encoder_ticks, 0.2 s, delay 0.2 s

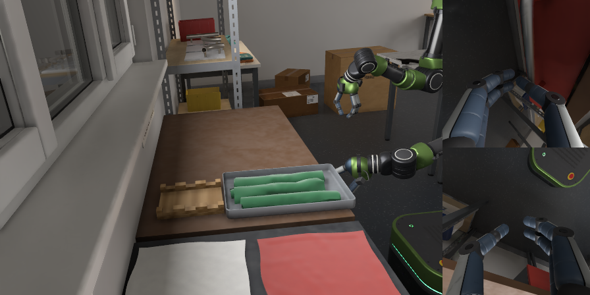R joints -16 2 115 -38 -99 -121, 479 -175 833, 1 1 -100, -57 82 0, 24, tips 0 -21 146, 12 20 146, -12 20 147. L joints 10 6 69 101 -33 73, 666 216 706, 64 -26 -72, 67 -27 69, 2, tips 0 8 144, 12 -11 147, -12 -11 147. Torso joints 568. Base. Camera 1076 1332 1370, -4 -92 -39, -99 7 -7
1865,2067,3357,1618,924,674,24,0,-21,146,12,20,146,-12,20,147,2167,2122,2832,3199,1671,2874,2,0,8,144,12,-11,147,-12,-11,147,568,0,0,2048

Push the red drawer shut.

1866,2067,3356,1618,924,674,24,0,-22,146,12,20,146,-12,20,147,2166,2120,2834,3197,1674,2877,12,0,18,148,12,-11,146,-12,-11,146,568,0,0,2048
